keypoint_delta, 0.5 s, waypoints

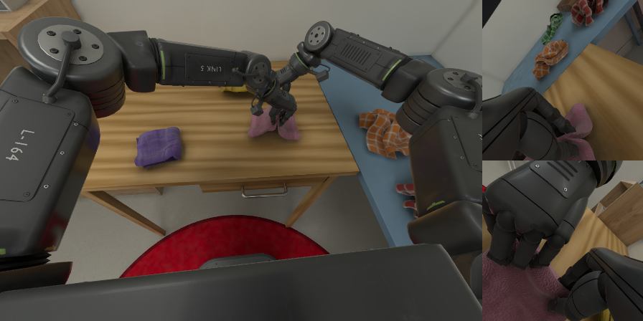R 111 413 487, 1 100 0, -100 1 -9, 6, tips 13 26 105, 18 45 106, 3 44 107, -11 39 103, -24 40 92. L 118 412 401, 0 100 10, -100 1 -9, 7, tips 11 -21 105, 19 -40 105, 4 -42 107, -11 -40 103, -24 -40 92. Base. Head -6 57. Camera 1263, 0 84 54, 100 0 0

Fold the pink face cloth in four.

R502470490501500500511500500t503528489i498483493m501490495r500499500l500501500 L504470489509500503495500501t504470489i496513494m501510494r501502499l500499500 B500500500 E500499
